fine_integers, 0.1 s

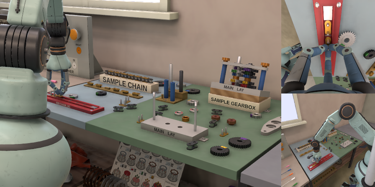R 350 332 45, 0 1 -100, 86 -51 0, 1, tips 0 -9 146, 8 4 146, -7 4 146. Base. Camera -628 -909 480, 73 62 -28, 64 -77 -1
35029,33197,4533,-27249,-15541,-46,141,0,-880,14589,829,432,14607,-693,395,14595,0,0,0

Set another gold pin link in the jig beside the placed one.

35015,33107,3841,-27280,-15522,-75,0,0,-86,14152,-303,-191,13936,422,-242,13909,-16,7,0
